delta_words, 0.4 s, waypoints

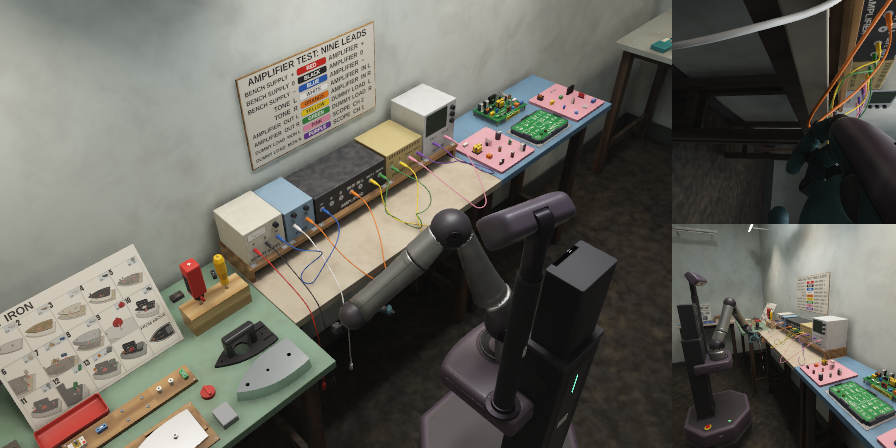R 77 1355 1209, 68 69 26, -21 -15 97, 18, tips 17 24 107, 17 70 108, 6 44 74, -10 40 66, -21 39 60. Base. Camera 2113, -4 65 76, 100 6 0

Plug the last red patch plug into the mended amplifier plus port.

R left 39 down 121 near 24 tipaway 9 ccw 24 tipright 13 open 1t500500500i500500500m500500500r500500500l500500500
